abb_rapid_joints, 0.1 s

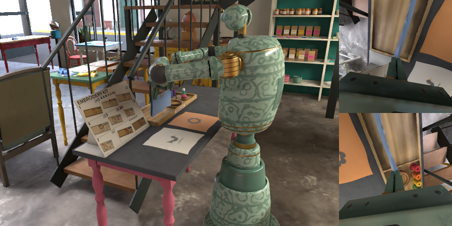R joints 87 30 -87 98 100 -102 11, 527 -115 1003, 26 0 -97, 97 -1 26, 2. L joints 88 27 -88 96 100 -102 11, 526 98 1002, 26 0 -97, -97 0 -26, 2. Torso joints 370. Base. Camera -316 1553 1520, 43 -84 -35, -89 -45 -2
T_ROB_R: MoveAbsJ [86.7,29.6,-86.5,97.7,100.0,-101.9,10.6], vmax, fine, tool0;
T_ROB_R: g_MoveTo 2.1;
T_ROB_L: MoveAbsJ [87.6,26.8,-87.8,96.2,100.3,-101.6,11.4], vmax, fine, tool0;
T_ROB_L: g_MoveTo 2.1;
Set_torso [369.9];
Set_base [0.0,0.0,0.0];

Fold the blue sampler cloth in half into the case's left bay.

T_ROB_R: MoveAbsJ [85.0,27.3,-85.1,90.8,94.2,-98.5,4.8], vmax, fine, tool0;
T_ROB_R: g_MoveTo 0.0;
T_ROB_L: MoveAbsJ [86.1,24.2,-86.6,89.0,94.9,-98.6,5.7], vmax, fine, tool0;
T_ROB_L: g_MoveTo 0.0;
Set_base [0.0,0.1,0.0];
